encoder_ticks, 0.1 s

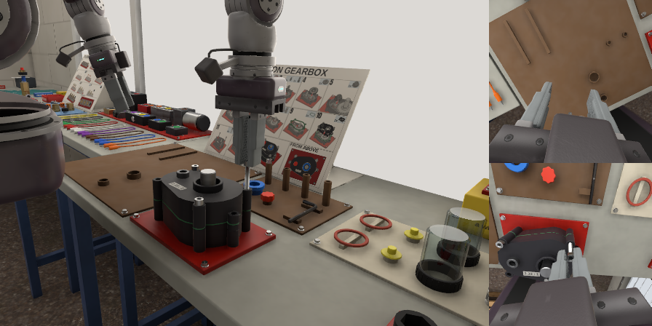R joints 8 10 29 111 -1 30 -25, 375 -238 1016, -1 -1 -100, 29 -96 0, 11. L joints 9 -7 38 118 35 22 -77, 375 192 1047, 25 -17 -95, -59 -80 -1, 57. Torso joints 777. Base. Camera 13 -607 1168, 66 69 -30, 73 -69 3
2145,2162,2381,3309,2038,2394,1765,11,2152,1970,2483,3388,2442,2295,1172,57,777,0,0,2048

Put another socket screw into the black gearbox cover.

2145,2166,2389,3311,2036,2376,1512,0,2152,1970,2483,3388,2442,2295,1172,57,777,0,0,2048
